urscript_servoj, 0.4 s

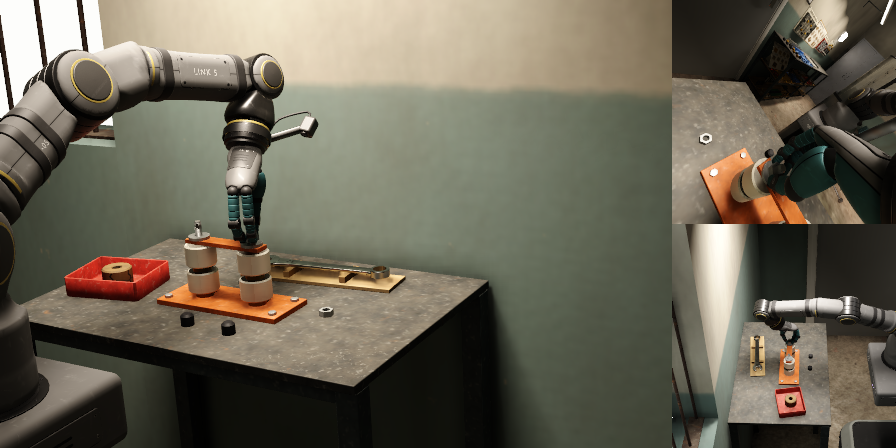R joints -14 58 -33 49 12 112 152, 504 -42 907, 0 0 -100, -96 -27 0, 9, tips 13 28 104, 20 52 105, 5 49 104. Torso joints 493. Base. Camera -610 -860 1319, 82 50 -28, 51 -86 -6
servoj([-0.2478, 1.0164, -0.5773, 0.8601, 0.2023, 1.9475, 2.6554])
rq_move(225)
set_thumb([0.013, 0.028, 0.104])
set_index([0.020, 0.052, 0.105])
set_middle([0.005, 0.049, 0.104])
set_torso([0.493])
set_base([0.000, 0.000, 0.0000])

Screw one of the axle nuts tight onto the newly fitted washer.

servoj([-0.2443, 1.0168, -0.5776, 0.8575, 0.2030, 1.9504, 2.6556])
rq_move(219)
set_thumb([0.012, 0.027, 0.104])
set_index([0.020, 0.053, 0.105])
set_middle([0.005, 0.051, 0.104])
set_base([0.000, 0.000, -0.0003])
